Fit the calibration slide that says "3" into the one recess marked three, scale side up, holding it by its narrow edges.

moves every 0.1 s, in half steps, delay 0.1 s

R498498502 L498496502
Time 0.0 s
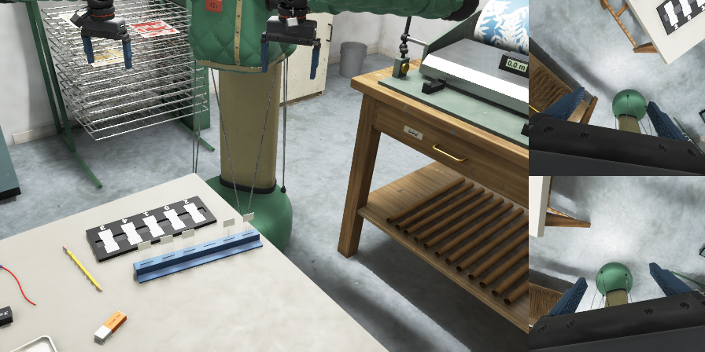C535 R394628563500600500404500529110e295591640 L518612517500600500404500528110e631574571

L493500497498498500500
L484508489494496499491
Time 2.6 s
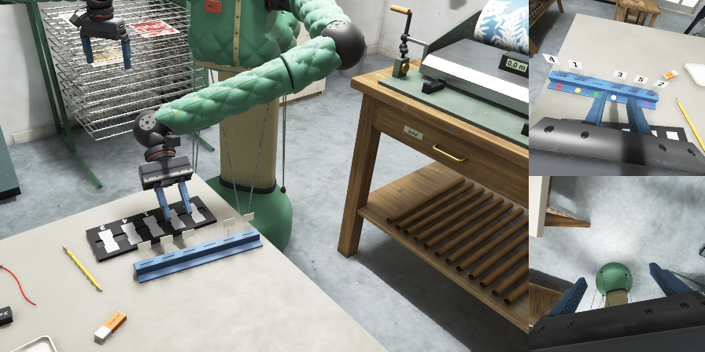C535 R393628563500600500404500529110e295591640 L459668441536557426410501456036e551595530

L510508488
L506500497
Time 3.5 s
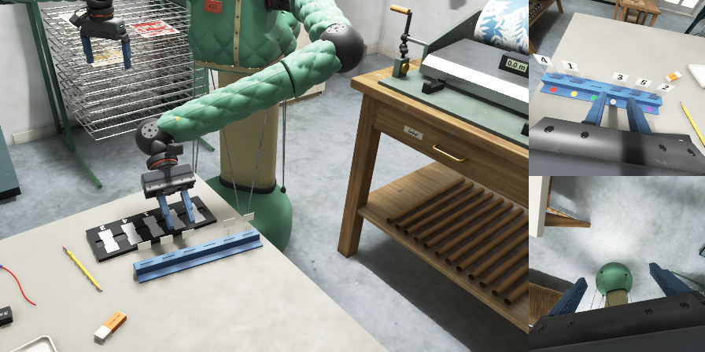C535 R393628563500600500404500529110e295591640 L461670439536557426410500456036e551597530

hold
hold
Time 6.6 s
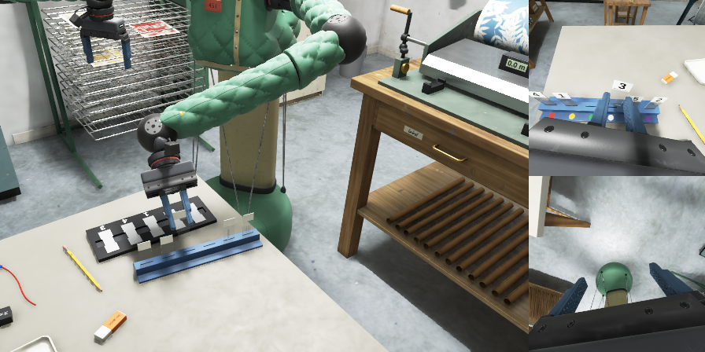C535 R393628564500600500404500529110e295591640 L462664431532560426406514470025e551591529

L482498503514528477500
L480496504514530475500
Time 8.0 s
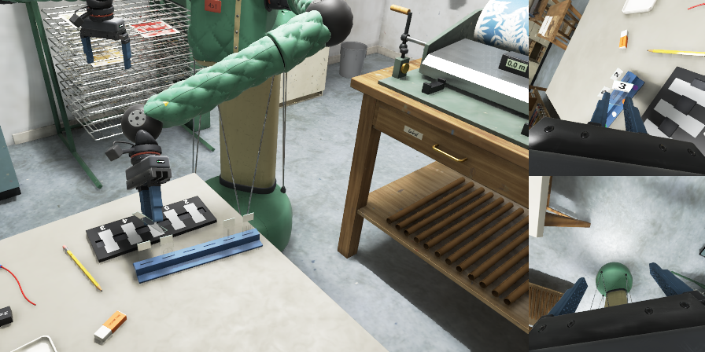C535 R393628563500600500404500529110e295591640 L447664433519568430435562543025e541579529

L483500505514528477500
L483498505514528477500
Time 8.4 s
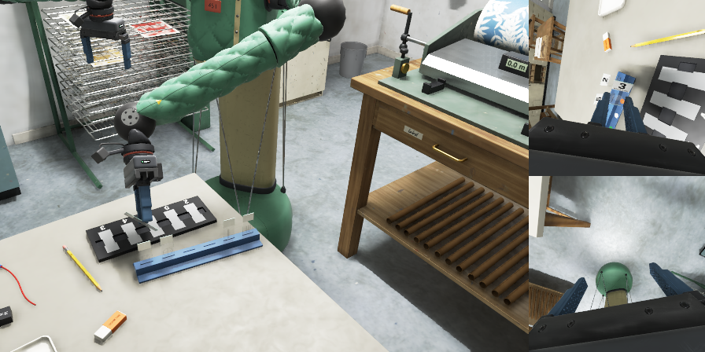C535 R393628563500600500404500529110e295591640 L442664434517572433459567562025e536577529

L483502505512528475500
L481502506512528477500
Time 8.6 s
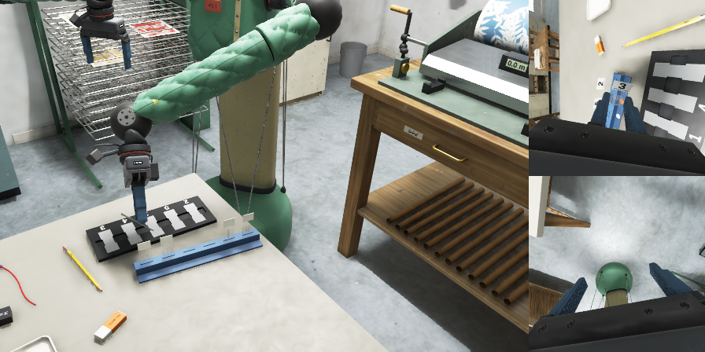C535 R393628563500600500404500529110e295591640 L440665434517574435472567569025e534576529

L481504506514528477500
L483506507514526477500e453514499
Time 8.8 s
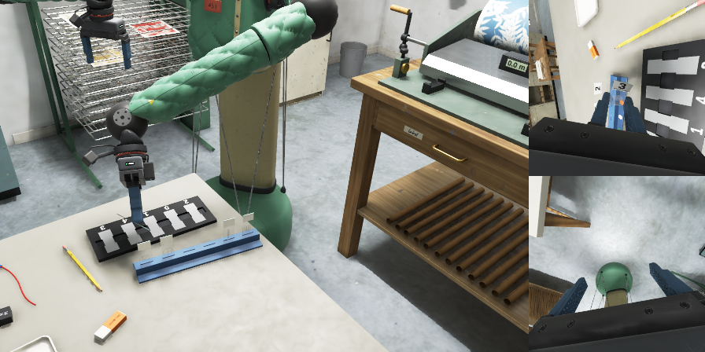C535 R393628563500600500404500529110e295591640 L438665435517575436485566574025e532576529

L483506507514528477500e453514499
L483504505514528477500e451516499
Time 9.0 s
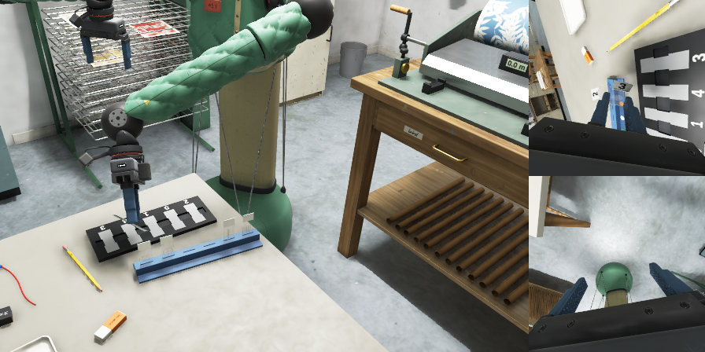C535 R393628563500600500404500529110e295591640 L436666435517576438495564577025e529575530

L485504505514528475500e455522500
L483506507512528477500e451520499
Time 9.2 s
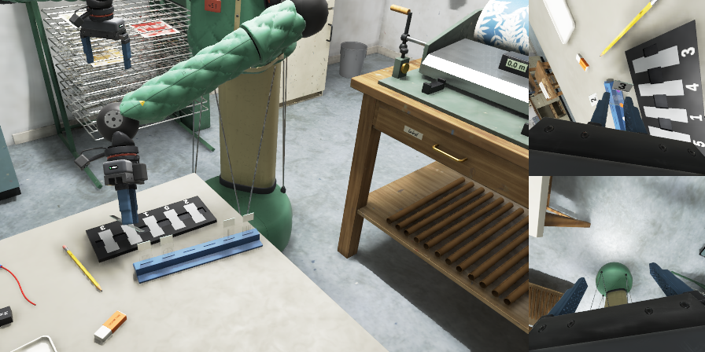C535 R393628563500600500404500529110e295591640 L434667435518578440512559580025e526575530

L483506505512528477500
L485506505514528477500
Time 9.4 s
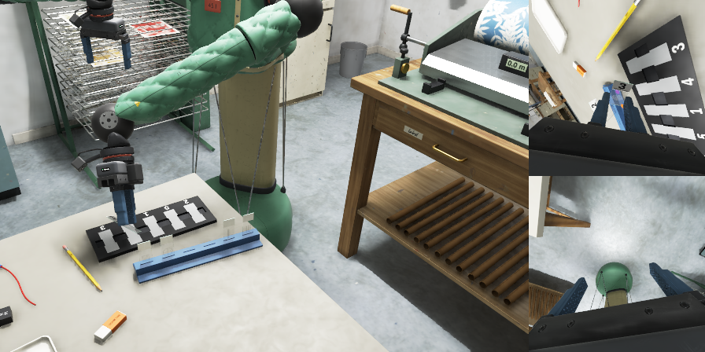C535 R393628563500600500404500529110e295591640 L432668436518579442522555581025e523575530

L483506507514528475500
L483506505512528475500
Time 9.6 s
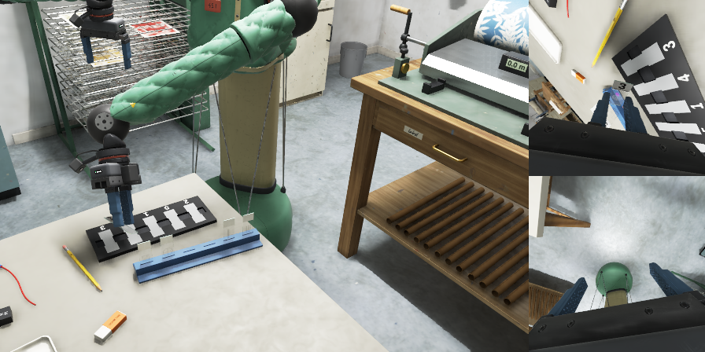C535 R393628563500600500404500529110e295591640 L430669436520580444537547580025e520575530

L483506505514528475500
L485506505514528477500
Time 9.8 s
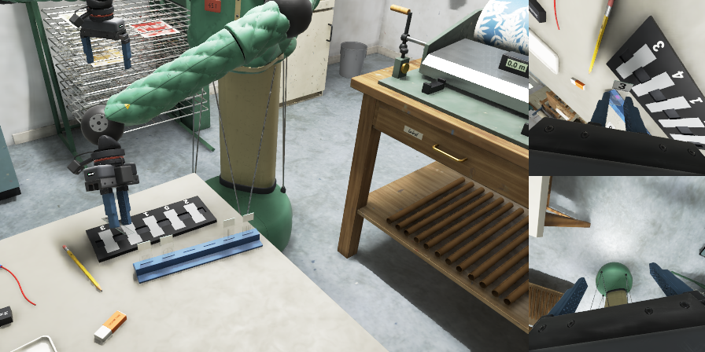C535 R393628563500600500404500529110e295591640 L428670437521581445549540578025e517576530

L485504507514528477500
L485504505512528477500
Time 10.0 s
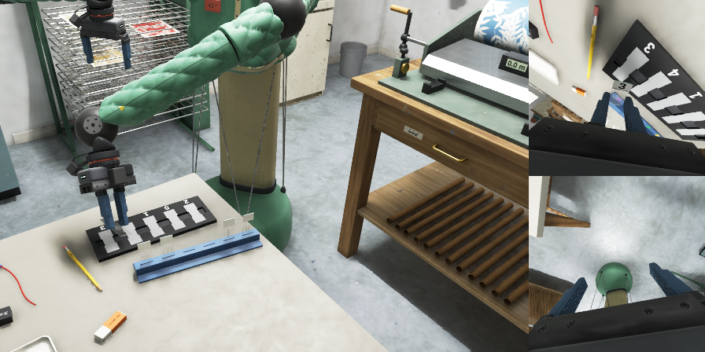C535 R393628563500600500404500529110e295591640 L426671437523582447560531574025e513577531

L483506505512528475500
L485508505512526477500e438528508
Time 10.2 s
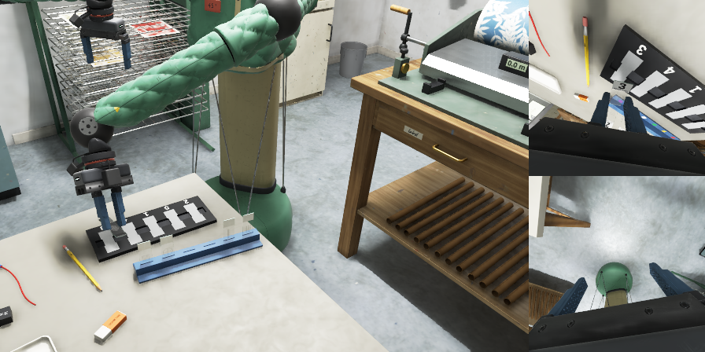C535 R393628563500600500404500529110e295591640 L424672438524582449569522569025e510578531

L483514507514526477500e439534510
L485520505512526479500
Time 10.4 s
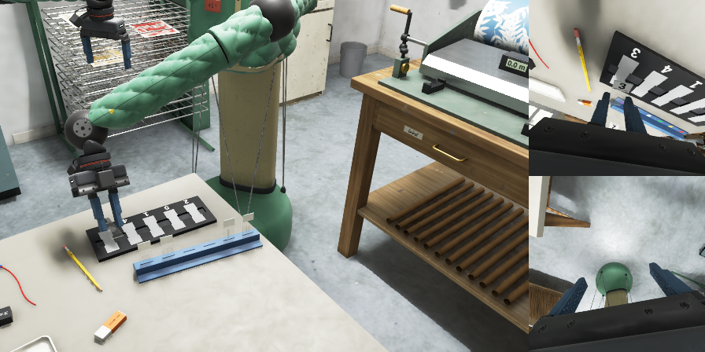C535 R393628563500600500404500529110e295591640 L422673438527582450577513563025e506579532

L493530505510518486500
L498532502503508493500
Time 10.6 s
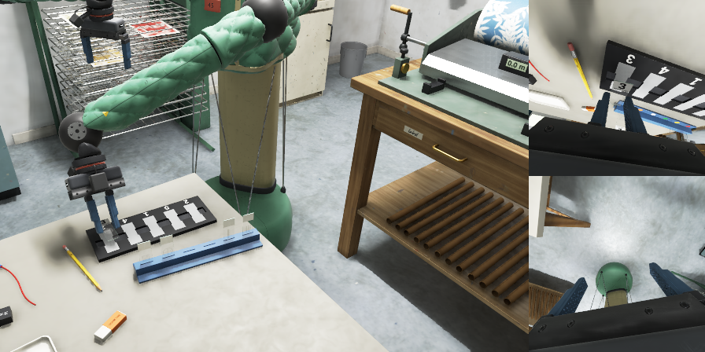C535 R393628563500600500404500529110e295591640 L420675438529582451583504556025e503581532

L502518502500502498500
hold
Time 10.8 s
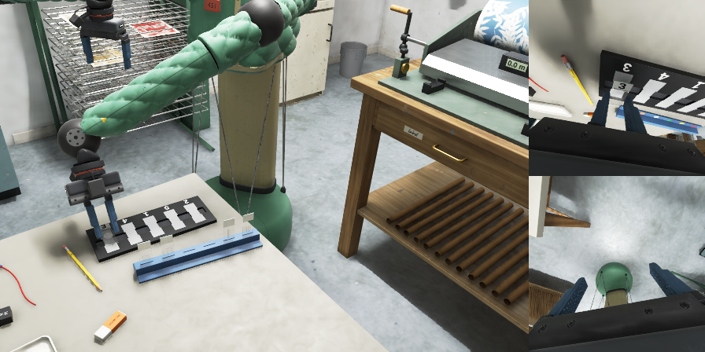C535 R393628563500600500404500529110e295591640 L420679438529582451585501553025e501583533

hold
L502496502500500500500
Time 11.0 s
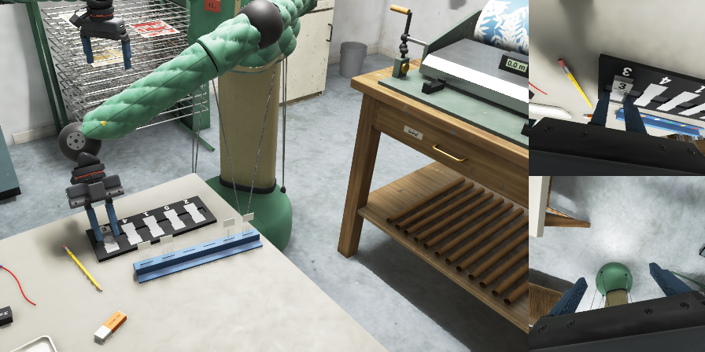C535 R393628563500600500404500529110e295591640 L420680438530582451585501552025e501584533

hold
L502500502
